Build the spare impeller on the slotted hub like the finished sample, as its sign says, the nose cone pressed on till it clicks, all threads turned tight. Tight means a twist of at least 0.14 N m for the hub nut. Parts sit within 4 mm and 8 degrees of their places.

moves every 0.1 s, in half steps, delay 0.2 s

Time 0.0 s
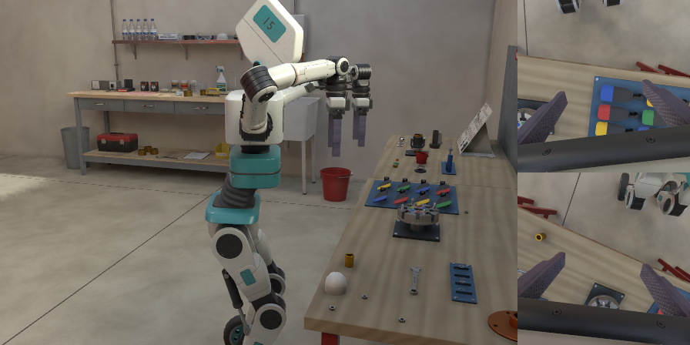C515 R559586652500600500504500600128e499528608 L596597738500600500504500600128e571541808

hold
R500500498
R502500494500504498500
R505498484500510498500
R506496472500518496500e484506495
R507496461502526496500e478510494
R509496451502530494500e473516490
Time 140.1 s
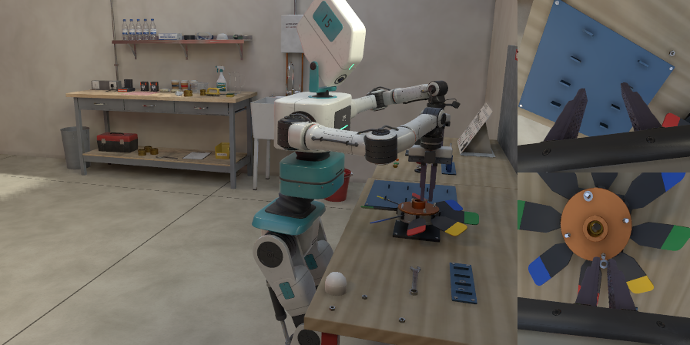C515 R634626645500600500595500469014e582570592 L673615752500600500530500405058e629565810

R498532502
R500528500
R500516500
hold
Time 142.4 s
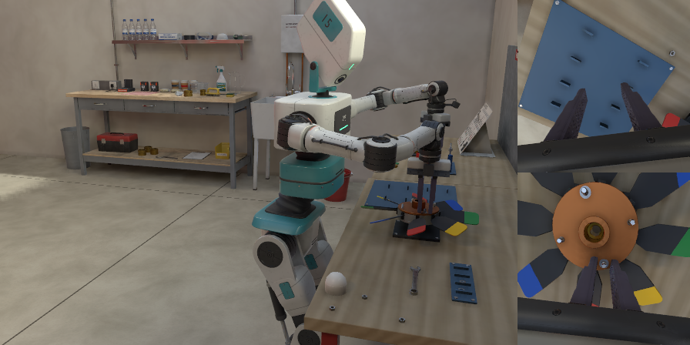C515 R634636645500600500595500469022e582575592 L673615752500600500530500405058e629565810

R500468496500502500500
R501442484500508500504
R502456442500532500500
R501488398500554500500
R500510378500564500500
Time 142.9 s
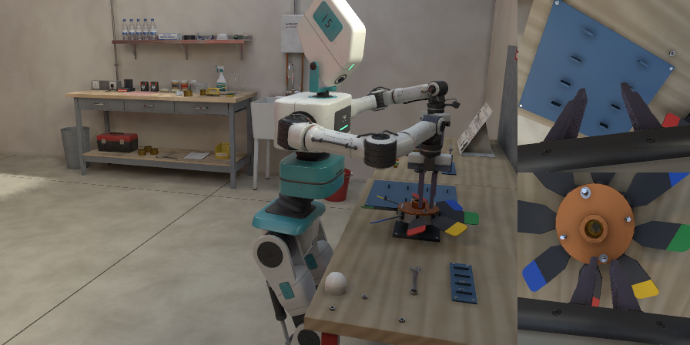C515 R634630644500600500594500466022e581572591 L673615752500600500530500405058e629565810

R499522376500566500500
R502526378500566500500e449504463
R502526378500566500500
R501526376498566500500
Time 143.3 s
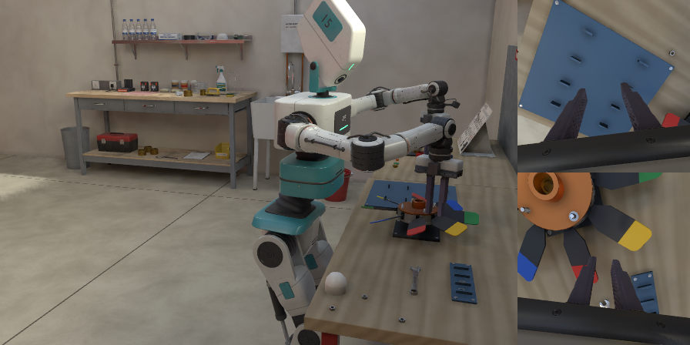C515 R634630619500600500570500428026e570572581 L673615752500600500530500405058e629565810

R501528376498566500500
R502526378498566500500
R502526378500566500500
R502532380498564500500
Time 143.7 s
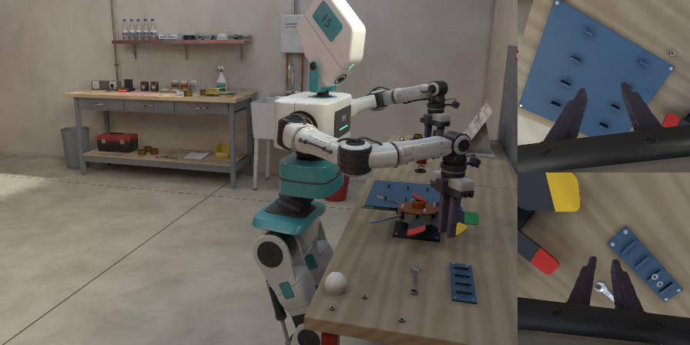C515 R634636592500600500526500403026e561574576 L673615752500600500530500405058e629565810

R500540388498558500500
R501550424498540498500
R501552462498520498500
R503532488
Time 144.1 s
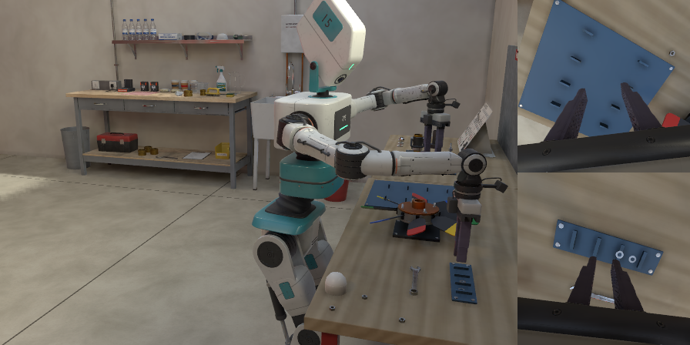C515 R634643566499600501477501403026e560576575 L673615752500600500530500405058e629565810

R502510498498502500500
hold
hold
R502518500
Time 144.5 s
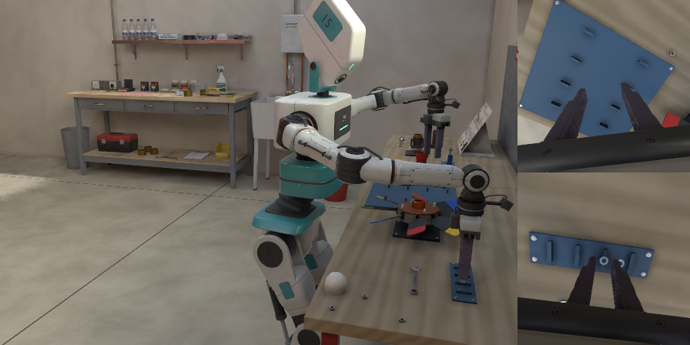C515 R634651560500600500468500405026e561579576 L673615752500600500530500405058e629565810

R502536500500498500500
R502528500500498500474
hold
hold
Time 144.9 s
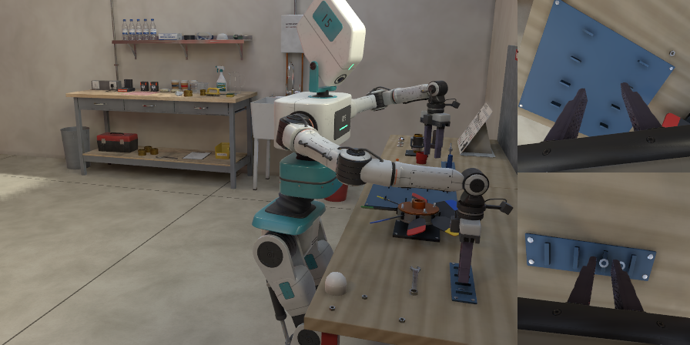C515 R634654560500600500468500405026e561580577 L673615752500600500530500405058e629565810

hold
hold
hold
hold
hold
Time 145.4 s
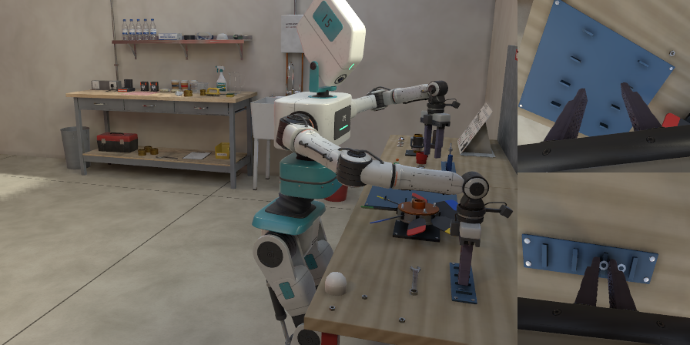C515 R634655560500600500469500405015e561581577 L673615752500600500530500405058e629565810

R498470506
R497438516
R493428545
R487436577
R485452595
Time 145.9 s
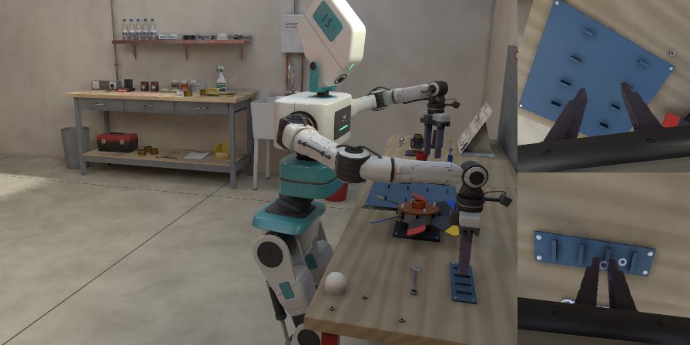C515 R634647563500600500469500405015e560578576 L673615752500600500530500405058e629565810

R483464603
R483472607
R484472609e510486503
R484474611
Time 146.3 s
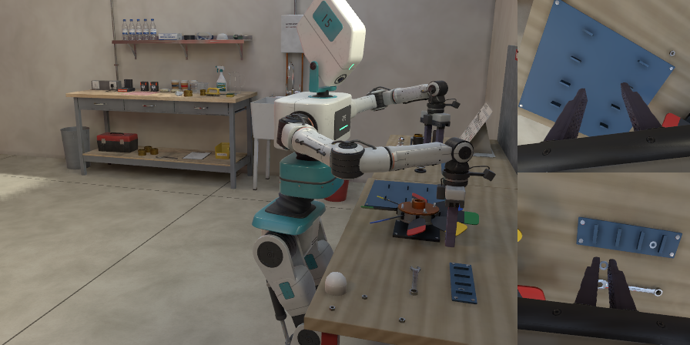C515 R631637584501600499469499405015e556575574 L673615752500600500530500405058e629565810

R482474610
R484474609
R483474607
R483474607
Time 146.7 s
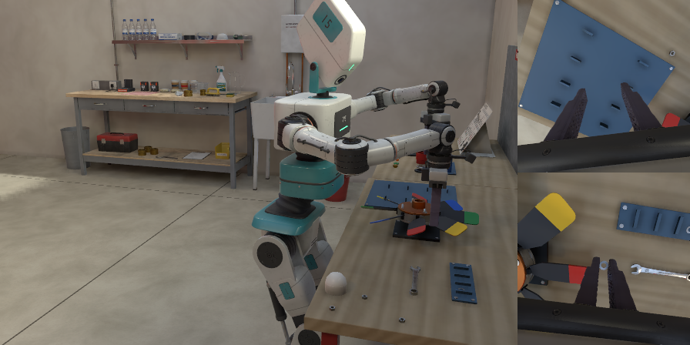C515 R627631608501600499469500405015e559572575 L673614752500600500530500405058e629565810

R484472609
R484472609
R483474607
R483480607
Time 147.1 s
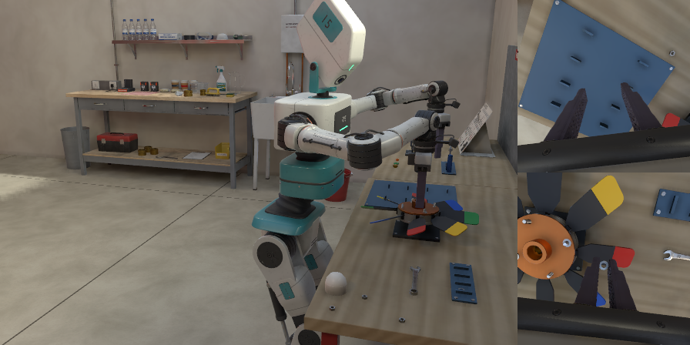C515 R624625632500600500469500405015e569570580 L673615752500600500530500405058e629565810

R483490603
R487512575
R493532543
R497528518
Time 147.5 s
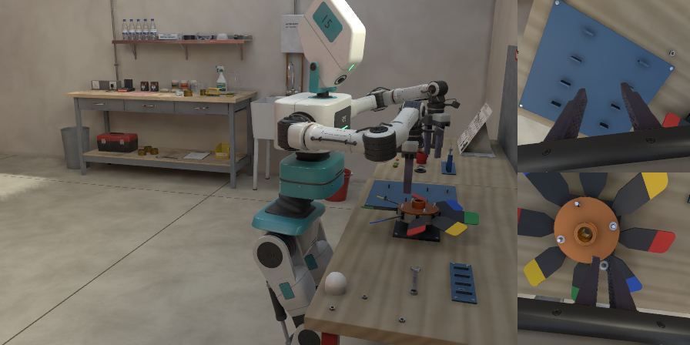C515 R620621655500600500469500405015e581568591 L673615752500600500530500405058e629565810

hold
hold
hold
hold
R502512498
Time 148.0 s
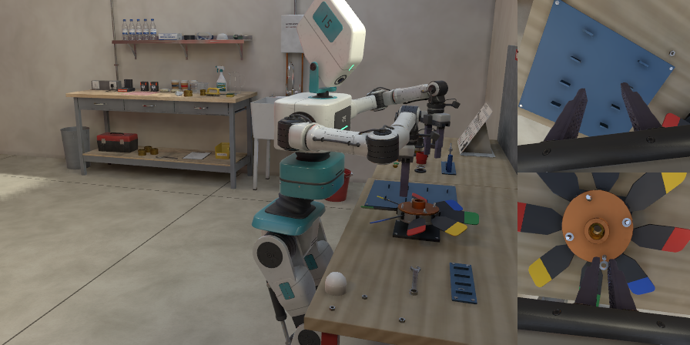C515 R620626659500600500469500405015e584570594 L673615752500600500530500405058e629565810

R502526498
R500532498
R500528500
R500516500
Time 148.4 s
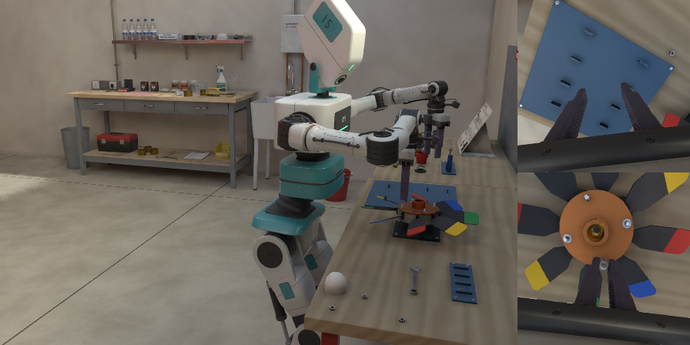C515 R620629658500600500469500405015e583571593 L673615752500600500530500405058e629565810

hold
hold
hold
R500504500
R500508500
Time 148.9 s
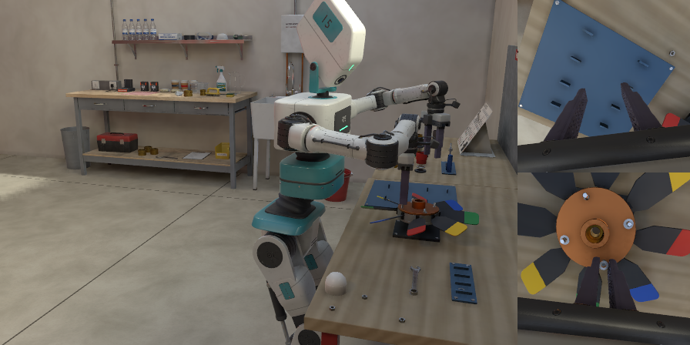C515 R620632658500600500469500405015e583573593 L673615752500600500530500405058e629565810

R500510500
R500512500
R500512500
R500510500
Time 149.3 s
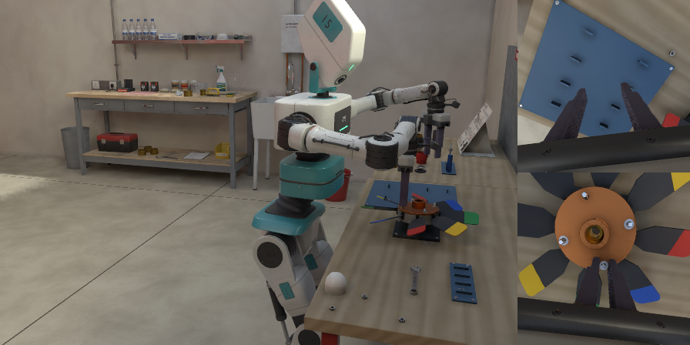C515 R620634658500600500469500405015e583574593 L673615752500600500530500405058e629565810

R500506500
hold
hold
R500500500500500500510
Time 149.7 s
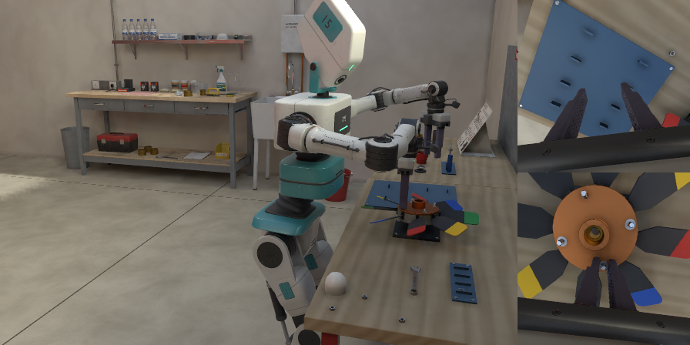C515 R620636658500600500469500405015e583575593 L673615752500600500530500405058e629565810

R500500500500500500507
hold
hold
hold
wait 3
